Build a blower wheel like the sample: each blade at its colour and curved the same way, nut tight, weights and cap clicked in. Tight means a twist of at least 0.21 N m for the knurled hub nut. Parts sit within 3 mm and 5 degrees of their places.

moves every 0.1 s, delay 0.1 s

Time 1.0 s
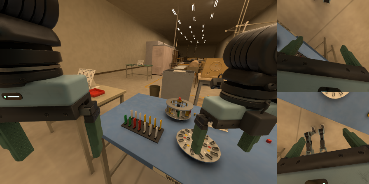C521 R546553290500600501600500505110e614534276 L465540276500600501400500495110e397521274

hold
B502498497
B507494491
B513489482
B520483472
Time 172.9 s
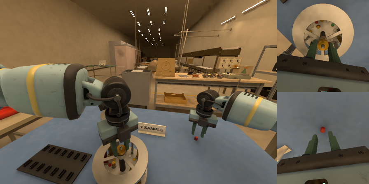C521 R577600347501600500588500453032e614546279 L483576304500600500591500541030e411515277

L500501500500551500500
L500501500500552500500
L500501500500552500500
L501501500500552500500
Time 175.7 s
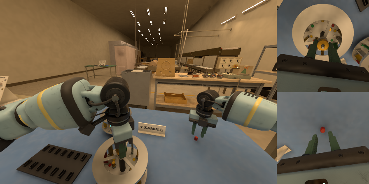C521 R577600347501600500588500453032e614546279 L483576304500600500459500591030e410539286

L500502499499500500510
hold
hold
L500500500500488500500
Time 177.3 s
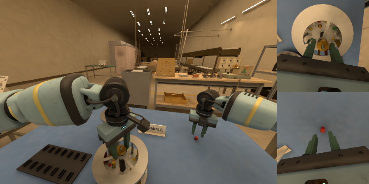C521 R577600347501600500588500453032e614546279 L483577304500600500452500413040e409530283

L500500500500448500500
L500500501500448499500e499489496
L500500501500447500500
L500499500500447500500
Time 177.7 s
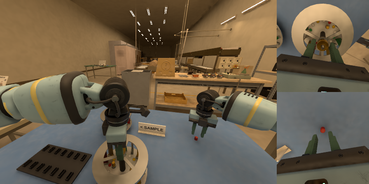C521 R577600347501600500588499453032e614546279 L483577304500600500537500407040e409526282

L500500500501447500500
L500500500501447500500e501487495
L500500500500447500500
L500499500500447500500
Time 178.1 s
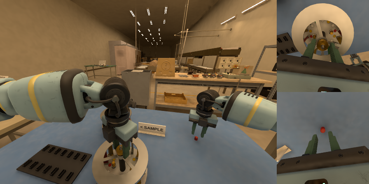C521 R577600347501600500588499453032e614546279 L483577304500600501588500453040e410521280

L500499500500447500500
L500500500500447500500e504486495
L500500500500448500500
L500500500500447500500
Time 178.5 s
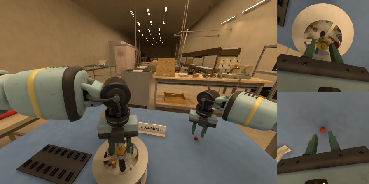C521 R577600347501600500588500453032e614546279 L483577304500600500595500530040e411516278

L500500500500447500500
L500499500500459500460e505487494
L500499500500480500500
hold
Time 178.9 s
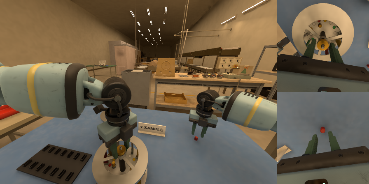C521 R577600347501600500588500453032e614546279 L483577304499600500564500577031e412511276

hold
L500500500500505500500
L500501500500512500500
L500501500500524500500
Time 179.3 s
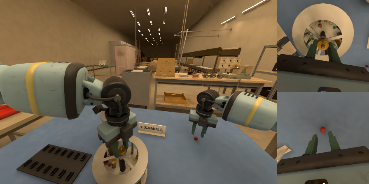C521 R577600347501600500588500453032e614546279 L483577304499600500573500568030e412512276

L500501500500539500500
L500502500500549500500
L500502500500551500500
L500502500500552500500e498511505
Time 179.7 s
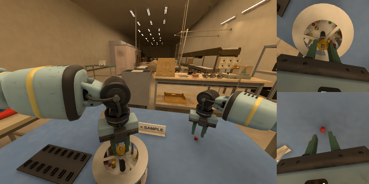C521 R577600347501600500588500453032e614546279 L483576304500600501599500514030e410517278

L500502500500552500500
L500502500500551500500
L501502500500551501500
L501502500500551501500
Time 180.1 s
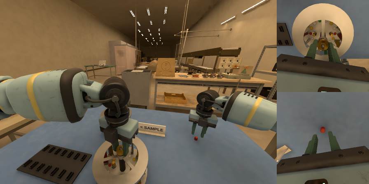C521 R577600347501600500588499453032e614546279 L483577304500600501580500440030e409522280

L500502500499552500500e499511504
L500502500499552500500
L500502500500552500500
L501502500500551500500
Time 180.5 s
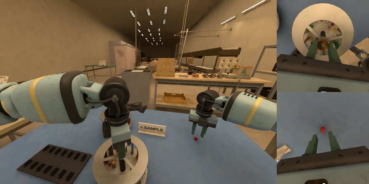C521 R577600347501600500588500453032e614546279 L483577304500600500516500401030e409527282

L501502499499551500500e500509503
L501502499499551500500
L501502499499552500500
L501502499499552500500
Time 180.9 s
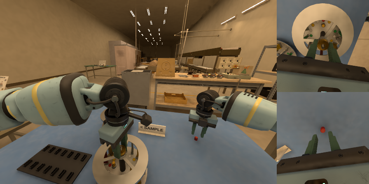C521 R577600347501600500588499453032e614547279 L483577304500600500435500424030e409531283

L501502499499551500500e500508502
L500502499499552500500
L500502499499552500500
L500502499499552500500
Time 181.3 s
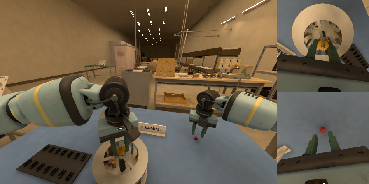C521 R577600347501600500588500453032e614546279 L483576304500600500402500482030e409535284

L501502499499551500500e501507502
L500502498499552500500
L500502498499552500500
L500502499499551501500
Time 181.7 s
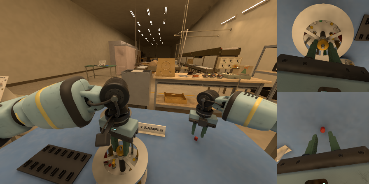C521 R577600347501600500588499453032e614547279 L483577304500600500422500563030e410538285

L500502499499552501500
L500502499499540500500e502505502
L500502499499519500500
hold
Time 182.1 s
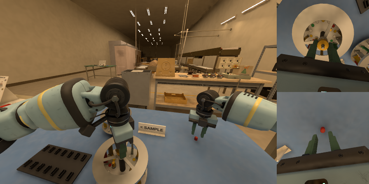C521 R577600347501600500588500453032e614547279 L483577304500600500458500591030e410540286

hold
L500502499499500500514
L500502499499500500510
hold
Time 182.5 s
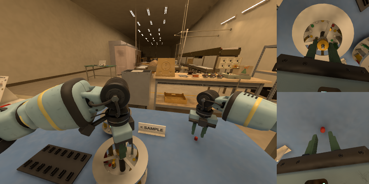C521 R577600347501600500588500453032e614546279 L483577304500600500459500591041e411540286

hold
L500500499500496500500
L500500500500478501500
L500500500500457501500
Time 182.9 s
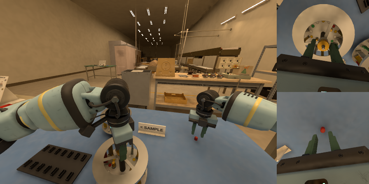C521 R577600347501600500588500453032e614546279 L483577304499600499439500579040e411540286

L501499500500448500500e499491498
L500500500501446500500
L500500500501445500500
L500500500500446500500
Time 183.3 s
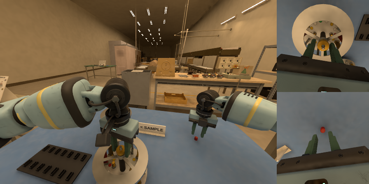C521 R577600347501600500588500453032e614546279 L483577304500600500401500511040e410537285

L500500500500446500500e498490497
L500500500500446500500
L500499500500446500500
L500499500500446500500
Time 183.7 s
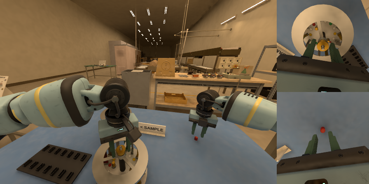C521 R577600347501600500588500453032e614546279 L483577304500600499424500435040e409533284

L500500501501446500500e500489497
L500500501501446500500
L499500500500446500500
L500500500500446500500
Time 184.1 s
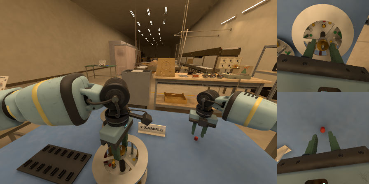C521 R577600347501600500588500453032e614546279 L483577304501600500485500401040e409529283

L500500500500446500500e501487496
L500500500500446500500
L500499500500446500500
L500499500501446500500
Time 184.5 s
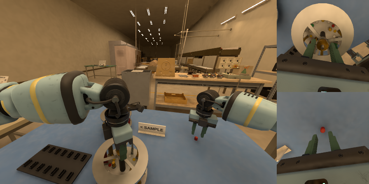C521 R577600347501600500588500453032e614546279 L483577304500600500569500428040e409525281

L500500500500446500500e501487495
L500500500500446500500
L500499501500445500500
L500500500500446500500
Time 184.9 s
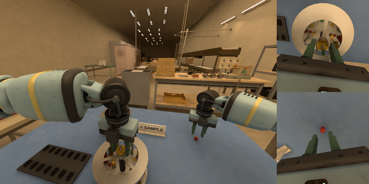C521 R577600347501600500588500453032e614546279 L483577304500600501600500490040e410519279

L500500500500446500500e503486494
L500500500500446500500
L500499500500446500500
L500500500500446500500
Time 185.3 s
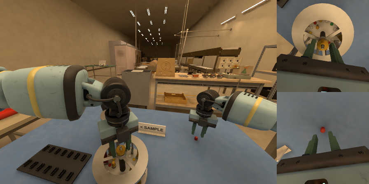C521 R577600347501600500588500453032e614546279 L483577304500600500569500573040e411514277

L500500500500445500500e507484493
L500499500500449500491
L500499500500468500500
L500500500500489500491
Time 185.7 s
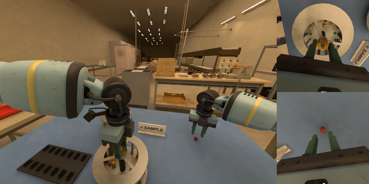C521 R577600347501600500588500453032e614546279 L483577304500600500518500598032e413508274

hold
L500500500500502500500
L500501500500509501491
L500501500500517501500
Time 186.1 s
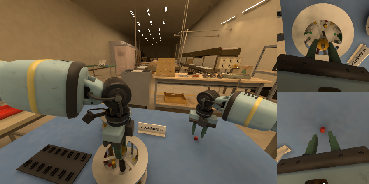C521 R577600347501600500588500453032e614546279 L483577304499600500525500597030e414509275

L500501500500532500500
L500501500500545500500
L500502500500550500500
L500502500499552500500e495512505
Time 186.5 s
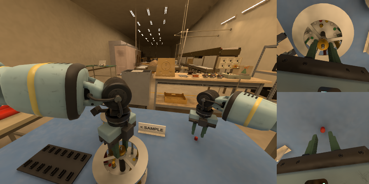C521 R577600347501600500588500453032e614546279 L483577304499600501572500569030e412513277

L500502501499551500500
L500502501499551500500
L500502500500552500500
L500502500500551500500
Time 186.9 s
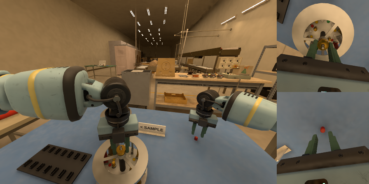C521 R577600347501600500588500453032e614546279 L483577304500600501600500499030e410519279

L500502500500551500500e499512505
L501502500500551500500
L501502500499552500500
L501502500499552500500e500510504
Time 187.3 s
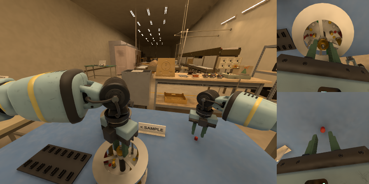C521 R577600347501600500588499453032e614546279 L483577304500600500564500423030e409524281

L501502500500551500500
L501502500500552500500
L501502500499552500500
L501502500499552500500
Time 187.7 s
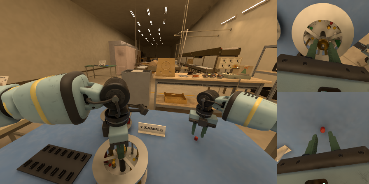C521 R577600347501600500588499453032e614546279 L483577304500600500492500400030e409528283

L501502499499551499500e500510503
L501502499499552499500
L501502499499552500500
L501502499499551500500e502509503
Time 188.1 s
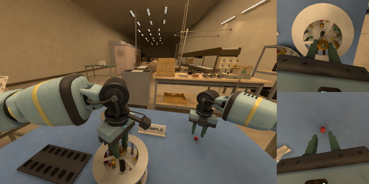C521 R577600347501600500588499453032e614546279 L483577304500600500432500427030e409532284

L501502499499552500500
L501502498499553500500
L501502498499552500500e501507502
L500502498499552500500
